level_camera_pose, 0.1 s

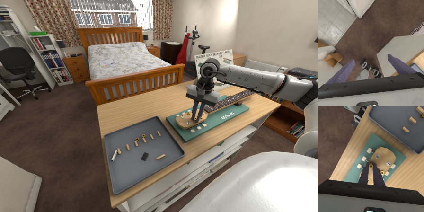R 189 404 408, 0 100 0, -80 0 60, 15. L -470 268 51, 0 100 0, 17 0 99, 128. Base. Camera 470, 0 62 78, 100 0 0
R547601352500600500420500560015 L382567263500600500517500599128 B500500500

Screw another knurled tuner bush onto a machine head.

R547601352500600500460500592000
